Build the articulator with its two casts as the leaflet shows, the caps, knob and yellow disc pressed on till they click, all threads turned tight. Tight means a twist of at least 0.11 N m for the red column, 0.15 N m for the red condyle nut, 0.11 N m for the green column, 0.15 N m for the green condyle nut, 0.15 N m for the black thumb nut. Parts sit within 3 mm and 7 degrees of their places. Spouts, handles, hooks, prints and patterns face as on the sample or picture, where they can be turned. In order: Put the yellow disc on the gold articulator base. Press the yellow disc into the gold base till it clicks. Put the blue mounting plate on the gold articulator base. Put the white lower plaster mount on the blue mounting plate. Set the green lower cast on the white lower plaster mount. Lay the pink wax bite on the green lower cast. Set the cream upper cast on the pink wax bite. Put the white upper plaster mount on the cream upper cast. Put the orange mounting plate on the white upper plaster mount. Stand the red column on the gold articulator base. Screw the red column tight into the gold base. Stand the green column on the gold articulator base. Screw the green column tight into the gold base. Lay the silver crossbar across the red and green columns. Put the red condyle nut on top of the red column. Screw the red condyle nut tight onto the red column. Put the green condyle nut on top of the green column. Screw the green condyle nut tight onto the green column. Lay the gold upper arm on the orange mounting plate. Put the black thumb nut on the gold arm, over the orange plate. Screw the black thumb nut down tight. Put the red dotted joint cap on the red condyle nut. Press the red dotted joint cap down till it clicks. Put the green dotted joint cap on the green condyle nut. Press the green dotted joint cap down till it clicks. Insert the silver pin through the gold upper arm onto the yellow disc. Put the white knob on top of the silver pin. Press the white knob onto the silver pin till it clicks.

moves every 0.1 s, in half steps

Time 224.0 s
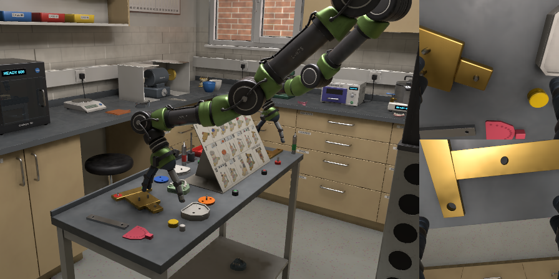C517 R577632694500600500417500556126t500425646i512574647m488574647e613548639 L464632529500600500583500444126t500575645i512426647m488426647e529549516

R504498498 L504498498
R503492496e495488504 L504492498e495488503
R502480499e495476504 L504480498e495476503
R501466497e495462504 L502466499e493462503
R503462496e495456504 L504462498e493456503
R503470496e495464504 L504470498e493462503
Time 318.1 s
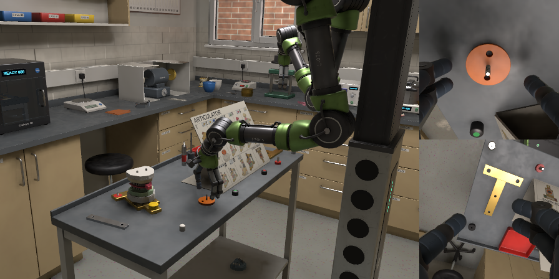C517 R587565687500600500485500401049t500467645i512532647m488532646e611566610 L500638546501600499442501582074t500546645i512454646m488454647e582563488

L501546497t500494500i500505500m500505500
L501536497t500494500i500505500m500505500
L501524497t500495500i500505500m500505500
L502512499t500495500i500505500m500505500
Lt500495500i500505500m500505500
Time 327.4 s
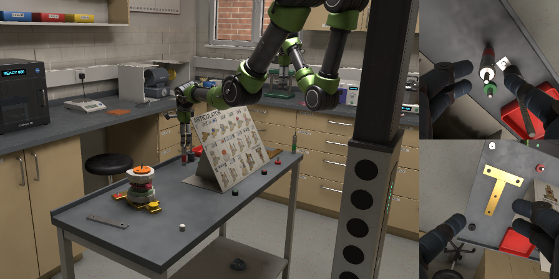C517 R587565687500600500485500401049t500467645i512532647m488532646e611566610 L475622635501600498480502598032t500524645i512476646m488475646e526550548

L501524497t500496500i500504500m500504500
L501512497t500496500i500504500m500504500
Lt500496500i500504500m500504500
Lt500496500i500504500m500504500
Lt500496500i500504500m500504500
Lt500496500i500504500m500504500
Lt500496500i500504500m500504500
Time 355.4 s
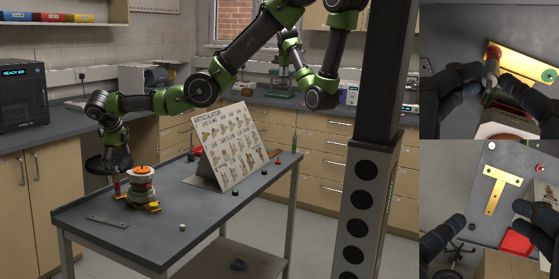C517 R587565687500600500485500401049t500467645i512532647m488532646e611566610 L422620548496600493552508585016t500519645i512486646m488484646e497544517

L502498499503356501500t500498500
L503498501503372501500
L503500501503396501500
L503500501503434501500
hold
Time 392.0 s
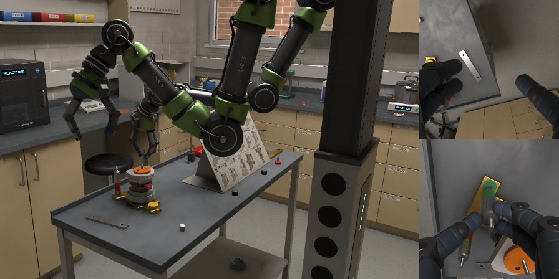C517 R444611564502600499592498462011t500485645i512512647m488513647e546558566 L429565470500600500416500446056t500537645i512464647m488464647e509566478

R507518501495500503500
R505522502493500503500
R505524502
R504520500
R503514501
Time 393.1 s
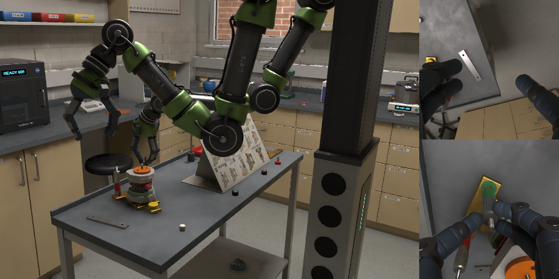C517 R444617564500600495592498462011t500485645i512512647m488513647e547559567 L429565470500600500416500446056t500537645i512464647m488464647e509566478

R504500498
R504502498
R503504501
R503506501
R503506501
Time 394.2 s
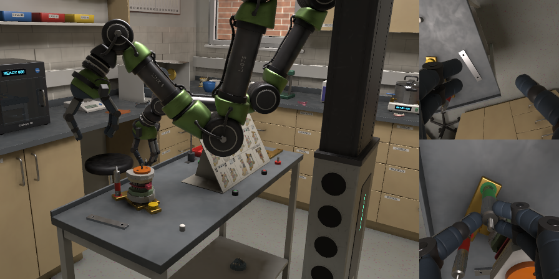C517 R444619564500600495591498459011t500484645i512512646m488513646e547559566 L429565470500600500416500446056t500537645i512464647m488464647e509566478

R503500501500586500500i500496499
R503500501500612500500
R503500501500628500500
R503500501502634499500
R503500501502636499500
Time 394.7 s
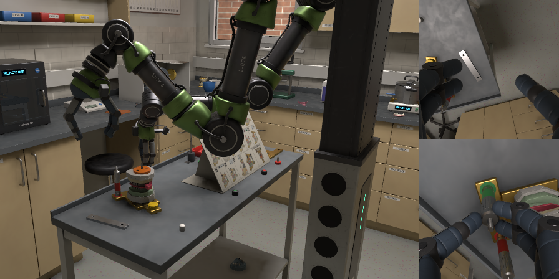C517 R444619564498600495546497411011t500484645i512512647m488513646e538554563 L429565470500600500416500446056t500537645i512464647m488464647e509566478

R503500501502636499500
R503500501502636499500
R503498501502634499500
R503498501502616499500
R504498503502594499500
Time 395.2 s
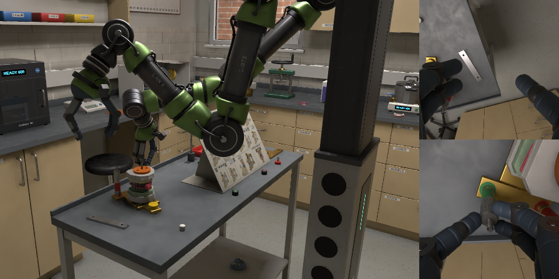C517 R445620564495600500445497417011t500484645i512512646m488512646e520540561 L429565470500600500416500446056t500537645i512464647m488464647e509566478

R504498503502560499500
hold
hold
hold
hold
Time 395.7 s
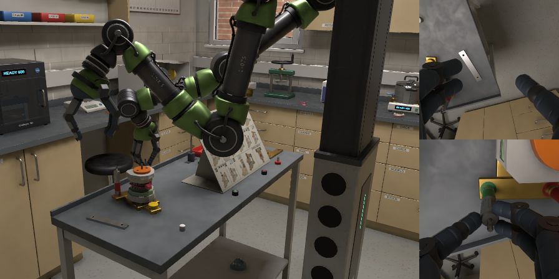C517 R445619564496600502425498433011t500484645i512512647m488512646e515534561 L429565470500600500416500446056t500537645i512464647m488464647e509566478

R504500503495488498500t500504499i500497499m500499500
R504500503490472498500t500501500i500499500
R504498503488438499500t500499500i500501500m500501500
R502498504490408502500t500498500i500502500m500503500
R504496503493388503500t500497500i500503500m500504500
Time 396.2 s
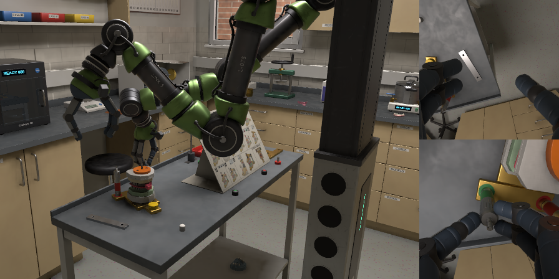C517 R444620564497600495448494415014t500482646i512514647m488513646e520540562 L429565470500600500416500446056t500537645i512464647m488464647e509566478

R504494503495380503500
R504496503496376502500
R503498501498378501500t500501500i500503500m500502500
R503500501501394502500t500501500
R503502501503416501500
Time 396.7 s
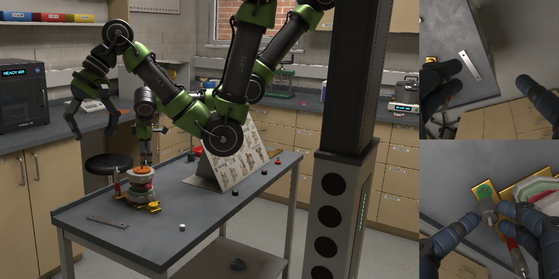C517 R444619564503600491532491406019t500481646i512517647m488517646e534551563 L429565470500600500416500446056t500537645i512464647m488464647e509566478

R504502503501448502500
hold
hold
R503498501500498500500
hold
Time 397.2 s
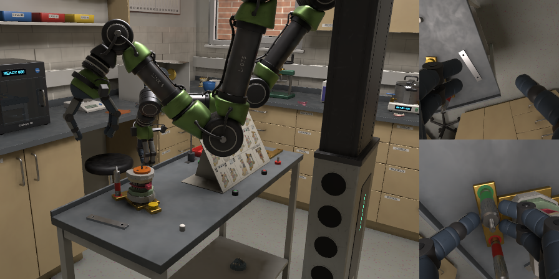C517 R444620565504600493553491416020t500481646i512518647m488517646e537553564 L429565470500600500416500446056t500537645i512464647m488464647e509566478

hold
hold
R503498501500514500500t500502499i500498499
R504498500500534500500t500505498i500496498m500497499
R504498500500572500500t500504500i500496500m500497500
R504500500500608500500t500501500i500499500m500499500
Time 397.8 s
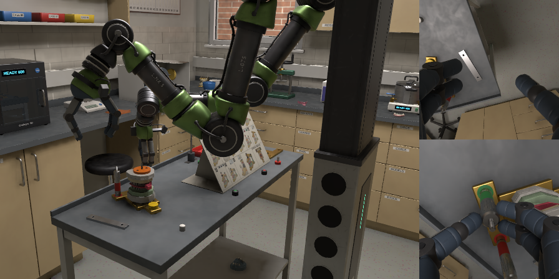C517 R445620565504600492543491410015t500484645i512516646m488516646e535552563 L429565470500600500416500446056t500537645i512464647m488464647e509566478

R504498500500632500500t500503499i500498500m500498500
R506498499500642500500t500505498i500497499m500497499
R506498499502644499500t500507498i500496499m500496499
R506496499502644499500t500506498
R506496499501644497500
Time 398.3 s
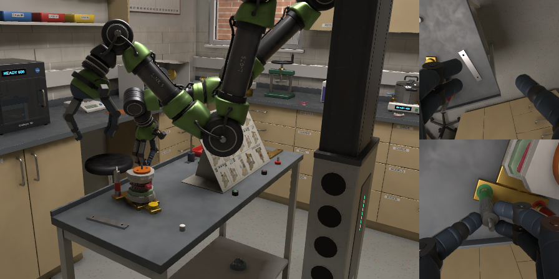C517 R445620565494600493441491420012t500484645i512513646m488513645e521541563 L429565470500600500416500446056t500537645i512464647m488464647e509566478

R505496497499644498500
R504496498499646498500
R503496496500646500500
R503496496498646501500
R501496497498646501500
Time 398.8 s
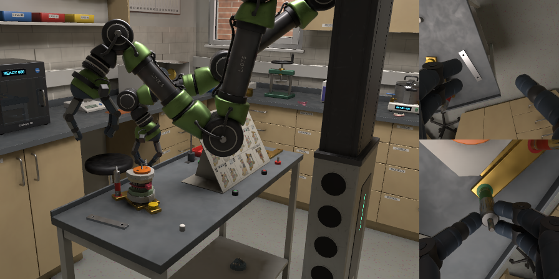C517 R445620564491600503401491512012t500484645i512513646m488512645e514533567 L429565470500600500416500446056t500537645i512464647m488464647e509566478

R501496497496646502500
R499496498498646501500
R499496498498646501500
R497496499498646501500
R498498501497646504500
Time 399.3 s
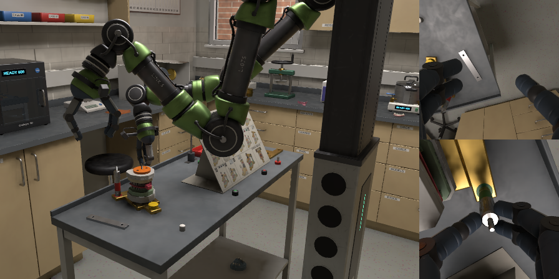C517 R445620564498600510463491592012t500484645i512513646m488512645e524544572 L429565470500600500416500446056t500537645i512464647m488464647e509566478

R498496501497646504500
R499496503500646504500
R499498503500646504500
R499498503500646504500
R500498504500642504500
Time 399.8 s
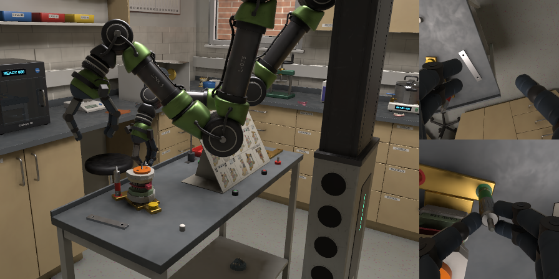C517 R445620564507599508554490583012t500484645i512513646m488512645e538554571 L429565470500600500416500446056t500537645i512464647m488464647e509566478

R500496504500624504500
R500496504500600504500
R500496504502564504500
R501496502502532504500
hold
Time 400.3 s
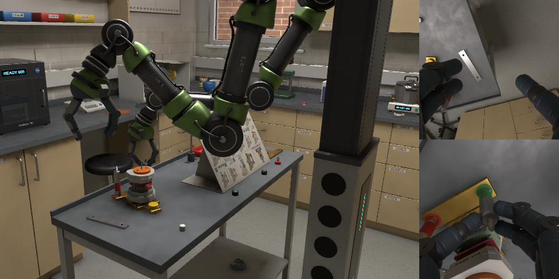C517 R444620564510600501597491522012t500484645i512513646m488512645e543557569 L429565470500600500416500446056t500537645i512464647m488464647e509566478

hold
Ri500498499m500501500
Rt500504499
R504498503501492502500t500502500i500499500
R504498503501478502500t500499500i500499500m500499500
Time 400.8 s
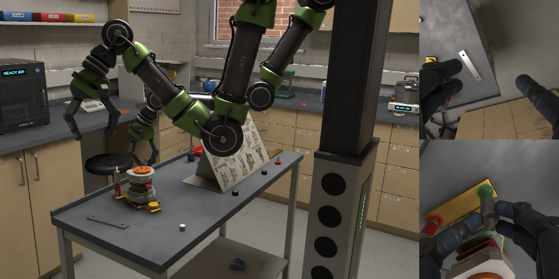C517 R444620564508600501597492523013t500484645i512514646m488513646e543557569 L429565470500600500416500446056t500537645i512464647m488464647e509566478

R505498502500448500500t500498500i500501500m500501500
R505498502502410499500t500498500i500502500
R504498500500380500500
R502498499498362501500m500501500
R504496498498356501500t500501499
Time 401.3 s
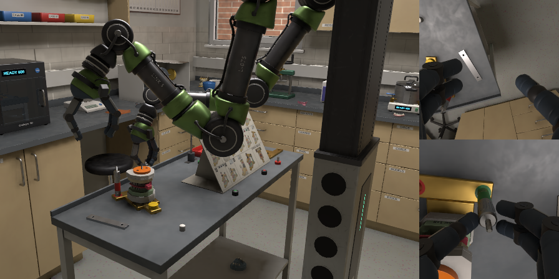C517 R445620564506600508556490582017t500481646i512516647m488514646e539555571 L429565470500600500416500446056t500537645i512464647m488464647e509566478

R503494496498354501500
R504494498498356501500
R503494501498356501500
R504496500497356499500
R504496500499354498500t500501500
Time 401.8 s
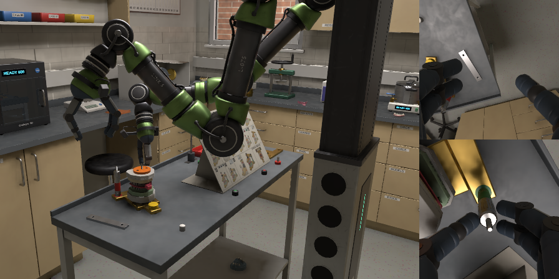C517 R445620564496600509455490589017t500481645i512516647m488515646e525545572 L429565470500600500416500446056t500537645i512464647m488464647e509566478

R504496500499354498500
R505494502499356498500t500502500
R505494502499356498500
R505496502499356498500t500502499
R504496500499354498500t500502499
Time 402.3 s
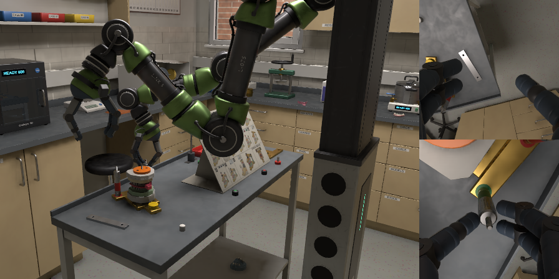C517 R445619564491600501401491514017t500481645i512516647m488515646e515534568 L429565470500600500416500446056t500537645i512464647m488464647e509566478

R504498500500354500500
R505498502502354499500
R504500503502356499500
R504500503502356499500
R504500503502356499500
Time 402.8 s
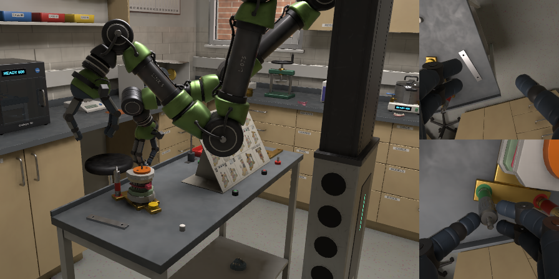C517 R444620565495600492449491415016t500482645i512516647m488515646e520540563 L429565470500600500416500446056t500537645i512464647m488464647e509566478

R503500501503354501500
R503500501501354502500
R503498501501366502500
R504498503503388501500t500501500
R504498503503420501500
